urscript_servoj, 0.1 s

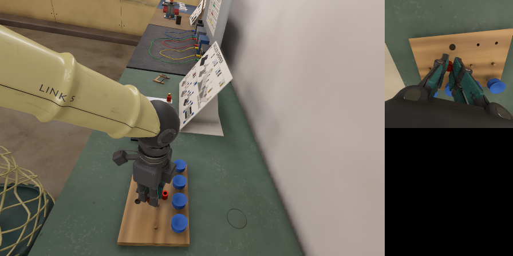R joints 139 28 20 98 -43 -55 54, 776 -294 925, 0 0 -100, 46 89 0, 13. Torso joints 537. Camera 762 -584 1390, 21 75 -62, 98 -13 17
servoj([2.4273, 0.4832, 0.3512, 1.7077, -0.7522, -0.9519, 0.9426])
rq_move(226)
set_torso([0.537])

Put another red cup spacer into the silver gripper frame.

servoj([2.4706, 0.4419, 0.3827, 1.7493, -0.7225, -0.9689, 0.9962])
rq_move(255)
